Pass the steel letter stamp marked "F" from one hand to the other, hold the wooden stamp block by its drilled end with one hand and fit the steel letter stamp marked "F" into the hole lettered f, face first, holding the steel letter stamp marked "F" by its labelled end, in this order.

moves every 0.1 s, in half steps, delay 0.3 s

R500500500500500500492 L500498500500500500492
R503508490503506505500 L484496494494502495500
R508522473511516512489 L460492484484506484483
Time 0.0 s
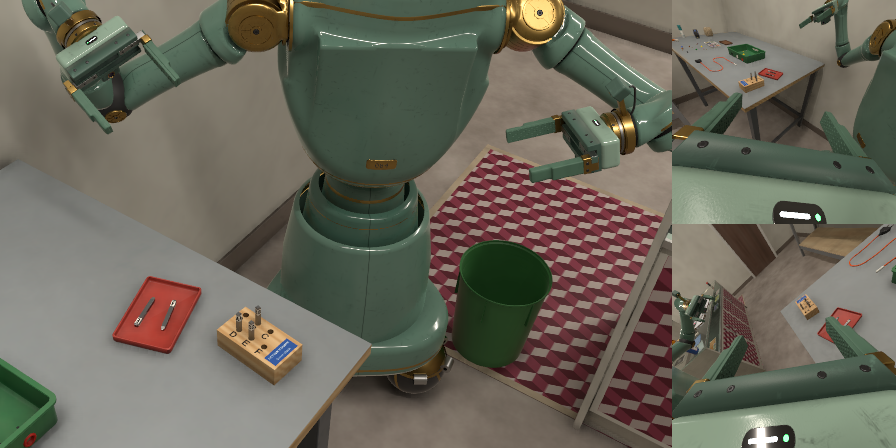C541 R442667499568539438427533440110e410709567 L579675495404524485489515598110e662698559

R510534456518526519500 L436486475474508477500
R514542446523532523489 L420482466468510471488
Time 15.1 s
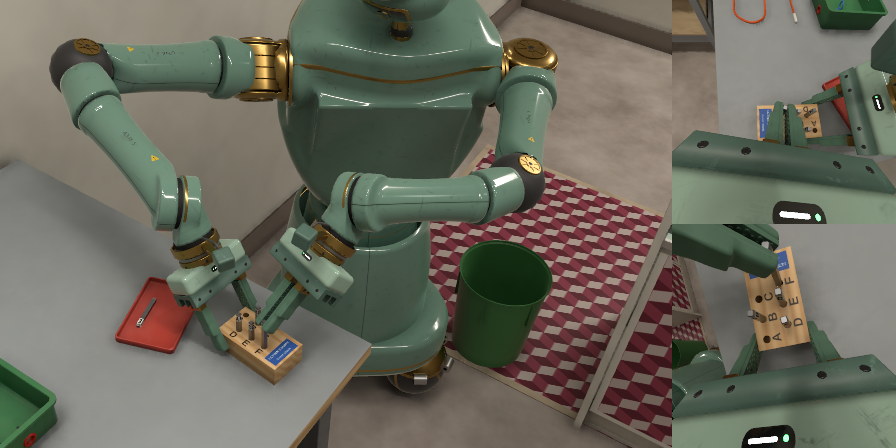C541 R481729449541585469439500421060e414667521 L490713438443568454437500578005e582692500

L500510500
L500508503
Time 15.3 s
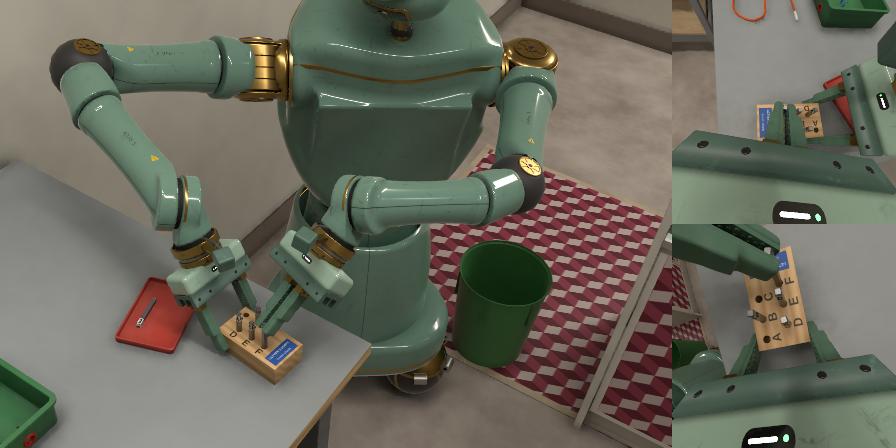C541 R481729449542585469439500421060e414667521 L490714438443569454437500578005e582693500

L500508503
L501506502
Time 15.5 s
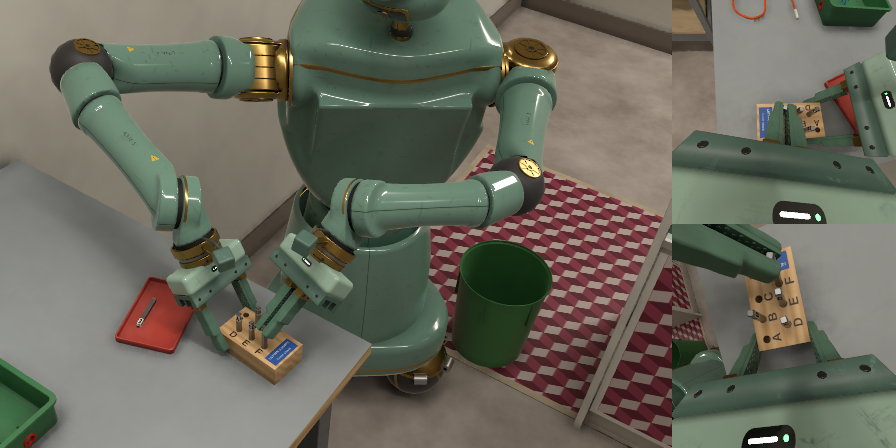C541 R481729449542585468439500421060e414667521 L490716438443569454437500578005e582693500

L501504502
L501502502
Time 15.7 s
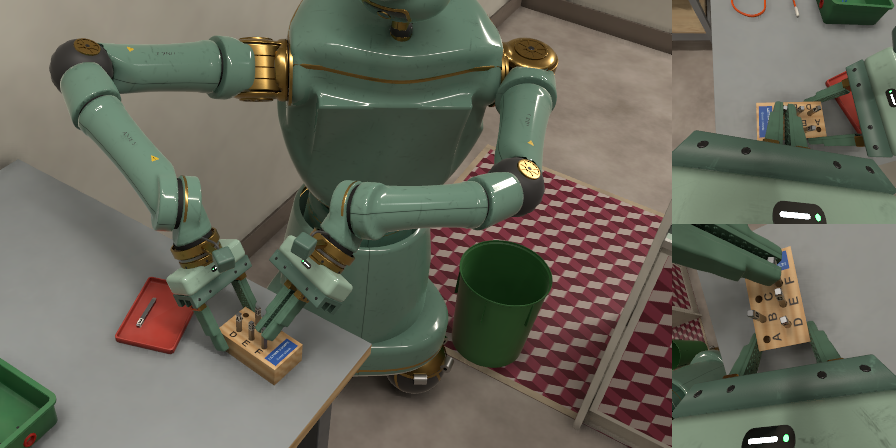C541 R481729449541585468439500421060e414667521 L490717438443569454437500578005e582694500

hold
hold
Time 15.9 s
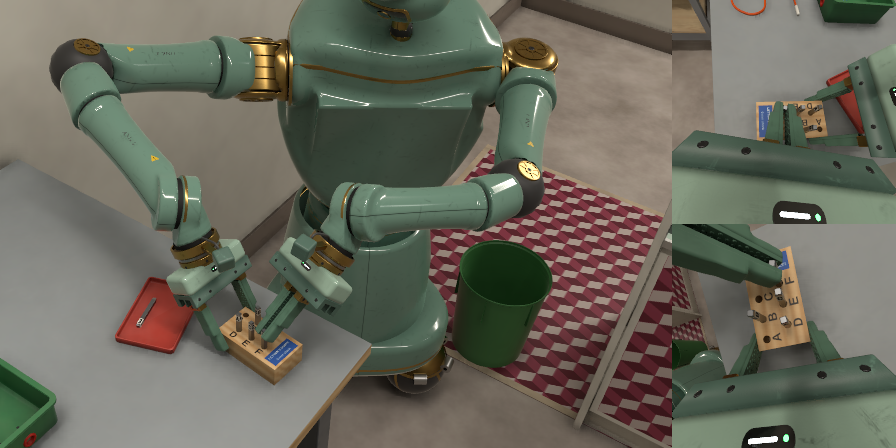C541 R481729449541585469439500421060e414667521 L490717438443569454437500578005e582695500

L501502502500500500510
L500502500500500500507
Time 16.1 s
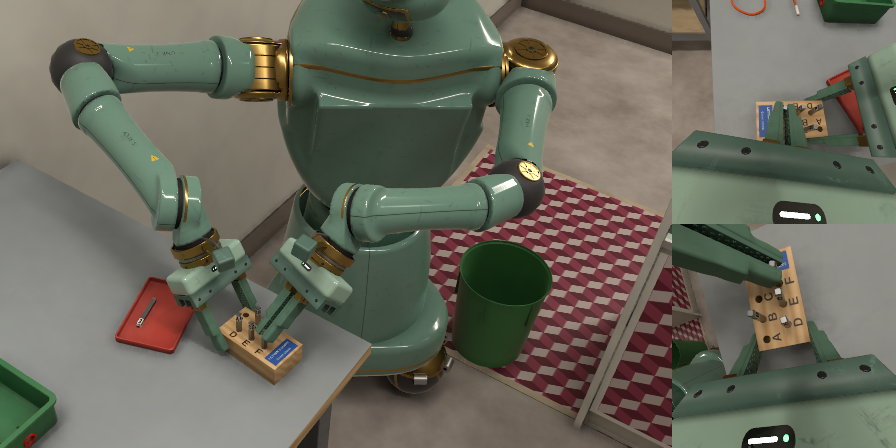C541 R481729449541585468439500421060e414667521 L490718438443568454437500578005e582695500

hold
hold
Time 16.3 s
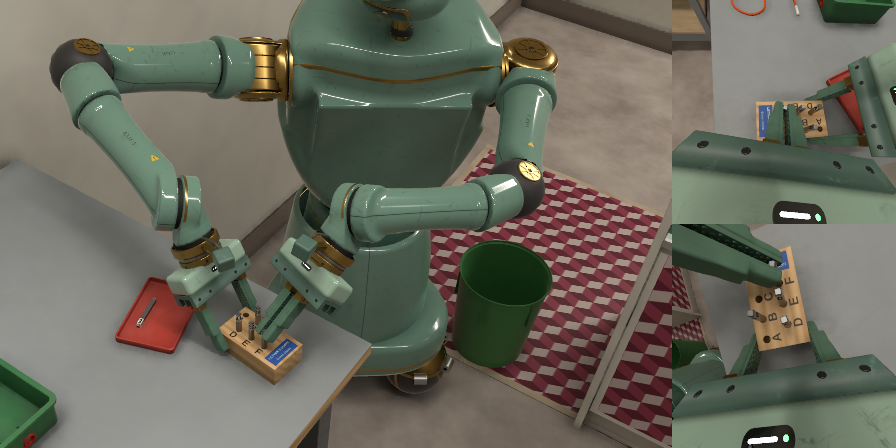C541 R481729449541585468439500421060e414667521 L490718438443568454437500578005e582695500

R500500503500500500522 L500496503
L502494503
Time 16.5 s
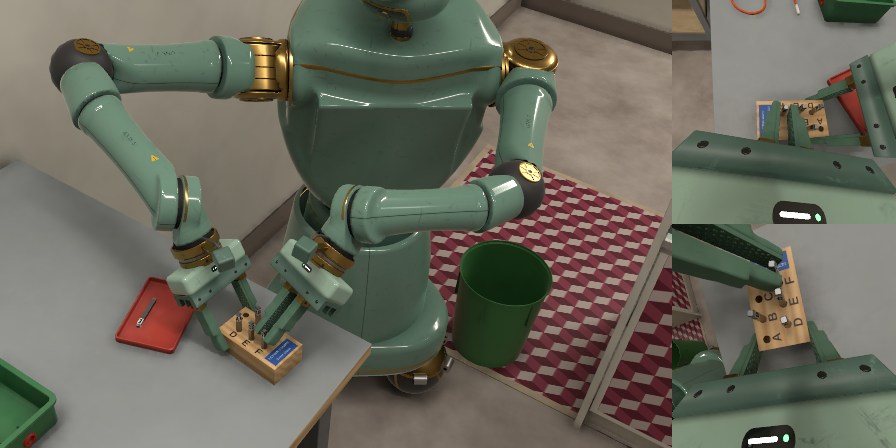C541 R481729449541585468439500421060e414667521 L490718438443568454437500578012e582695500

R500492503 L503492505
R498478504 L507486507
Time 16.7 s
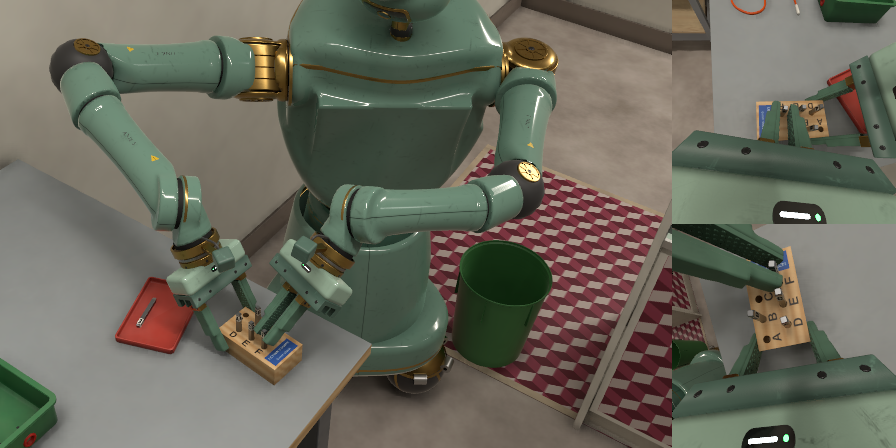C541 R481729449541585468439500421060e414667521 L490718438443568454437500578012e582695500

R493460507 L515476514
R491446511 L522466521
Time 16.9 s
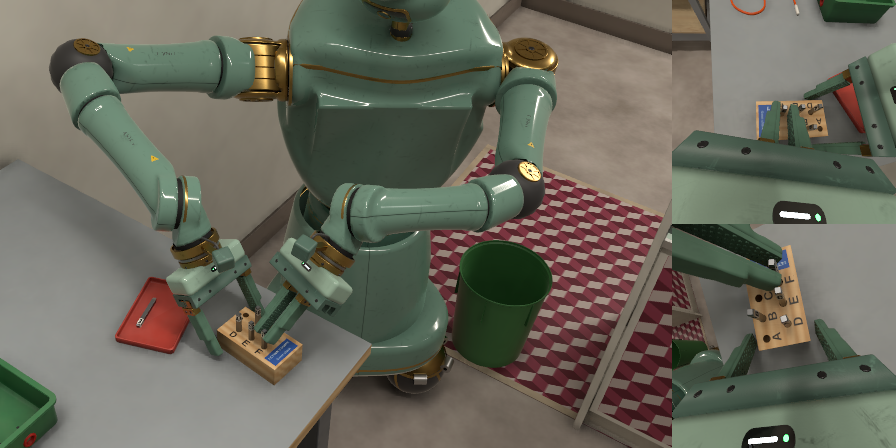C541 R481729449541585469439500421082e414667521 L490718438443568454437500578012e582695500

R488434518 L535456529500500500528
R486428525 L547450538
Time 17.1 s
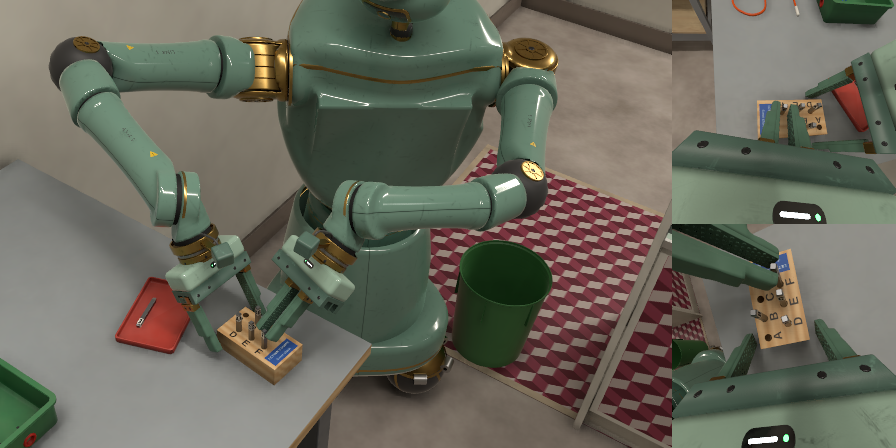C541 R480727450541585469439500421082e414667522 L491716439443568454437500578012e583695500

R485430528 L550448543
R487436524e487496526 L545454539
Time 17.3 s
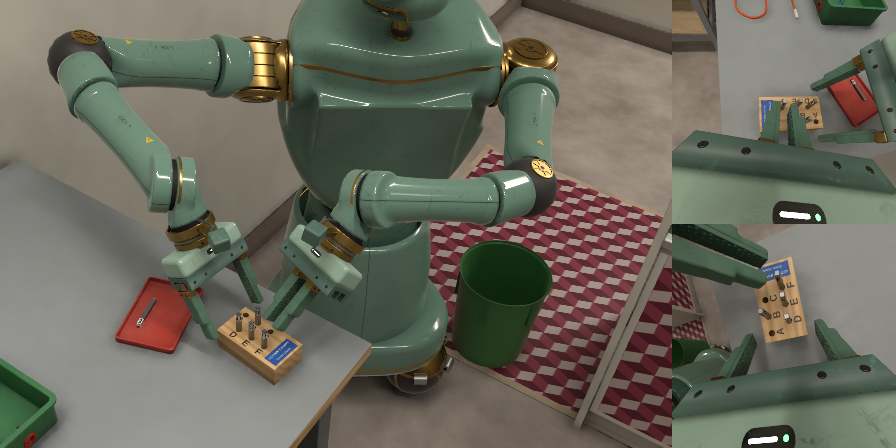C541 R479721451541585468439500421082e413665524 L493712441443568454437500578012e586693499

R491456519 L532468529502500499500
R496478508 L515486514
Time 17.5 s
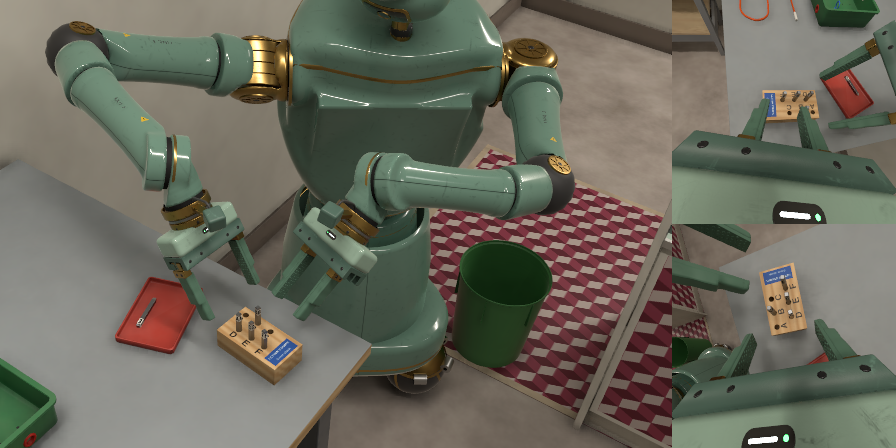C541 R477713454541585468439500421082e411664528 L499707445443568454437500578040e592691498

R500494503
hold
